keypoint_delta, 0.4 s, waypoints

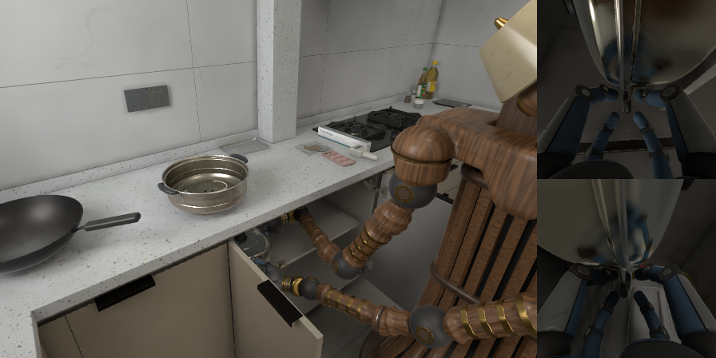R -112 921 1275, -98 11 -17, -20 -71 68, 47, tips 0 -33 178, 33 0 179, 0 33 179, -33 0 179. L -111 921 936, -96 6 28, 23 72 66, 46, tips 0 33 179, 33 0 179, 0 -33 178, -32 0 179. Camera 1433, 0 47 88, 100 0 0

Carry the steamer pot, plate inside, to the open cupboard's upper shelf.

R586496510502499493500493501t500500500i500500500m500500500r500500500 L577491467502503506499497500t500499500i500500500m500500500r500500500
